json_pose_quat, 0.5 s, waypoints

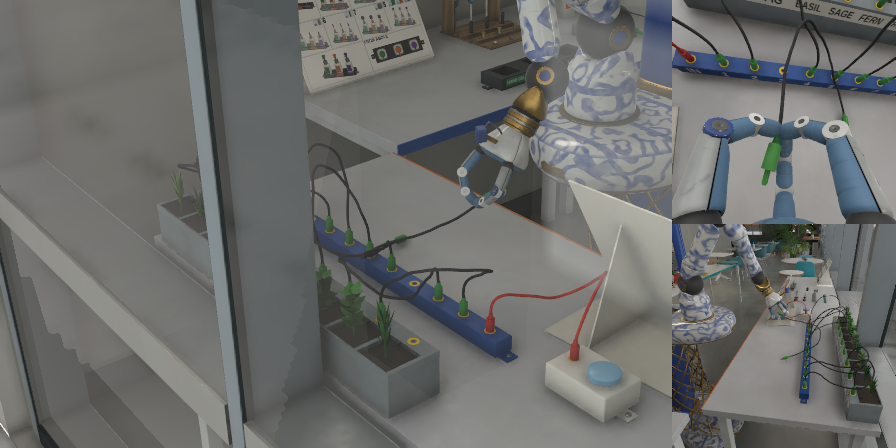R 495 106 145, 58 -9 -81, -36 -92 -16, 0, tips 0 -12 133, 3 1 133, -7 4 133. Base. Camera 1644 1354 1013, -50 -73 -47, -81 59 -5
{"arm": {"position": [0.495, 0.106, 0.145], "rotation": [0.018, -0.930, 0.200, -0.308], "gripper": 0.000, "thumb": [0.000, -0.012, 0.133], "index": [0.003, 0.001, 0.133], "middle": [-0.007, 0.004, 0.133]}, "base": [0.000, 0.000, 0.000]}

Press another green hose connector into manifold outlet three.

{"arm": {"position": [0.432, 0.145, 0.060], "rotation": [-0.037, -0.889, 0.446, -0.095], "thumb": [0.000, -0.002, 0.127], "index": [-0.011, -0.006, 0.121], "middle": [0.006, -0.004, 0.122]}}
